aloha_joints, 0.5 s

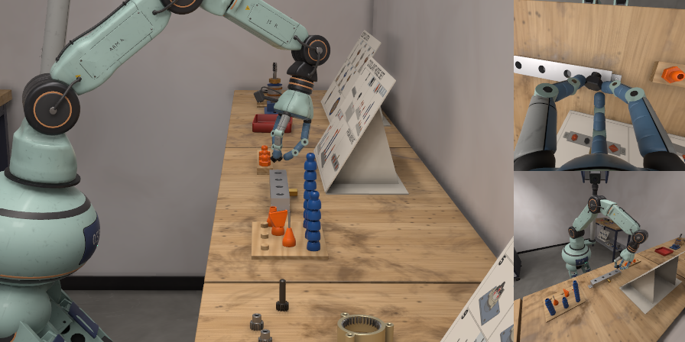R joints -17 35 77 -10 78 -45, 478 116 938, -27 -21 -94, 36 88 -30, 21, tips 0 -32 149, 9 5 147, -10 6 147. Torso joints 234. Base. Camera 405 -1854 1410, 1 97 -25, 100 -1 0
[-0.294, 0.606, 1.345, -0.173, 1.357, -0.793, 0.15, 0.000, -0.032, 0.149, 0.009, 0.005, 0.147, -0.010, 0.006, 0.147, 0.234, 0.000, 0.000, 0.000]

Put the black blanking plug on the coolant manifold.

[-0.277, 0.480, 1.596, -0.476, 1.138, -0.196, 0.04, 0.000, -0.028, 0.148, 0.007, 0.000, 0.145, -0.010, 0.006, 0.146, 0.234, 0.000, 0.000, 0.000]
